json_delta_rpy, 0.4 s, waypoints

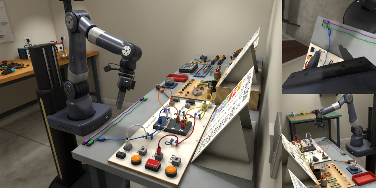R 445 -140 151, -13 -37 -92, -60 77 -22, 66. Base. Camera 924 -781 511, -46 81 -37, 88 48 -6

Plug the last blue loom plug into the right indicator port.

{"arm": {"position": {"x": -29.2, "y": -31.0, "z": -32.1}, "rotation": {"roll": -9.7, "pitch": 20.3, "yaw": 9.9}}, "base": {"forward": 0.0, "left": -0.1, "turn_left": 0.0}}
